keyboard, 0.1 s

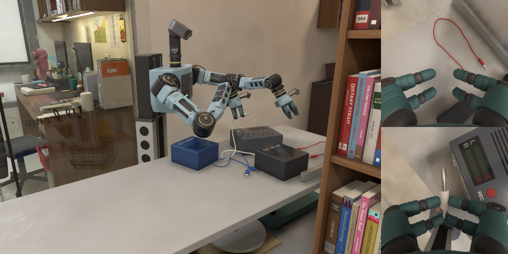R 258 441 1531, 35 93 10, -9 14 -99, 8, tips 19 -12 108, 19 12 107, -19 7 109, -19 -8 109. L 532 431 1490, 48 82 -31, -18 -26 -95, 26, tips 19 21 109, 19 -21 109, -19 -21 109, -19 22 109. Base. Camera 559, -1 30 95, 100 2 0

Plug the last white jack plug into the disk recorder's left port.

R> x8 L> x1 B 2 21 -2.5
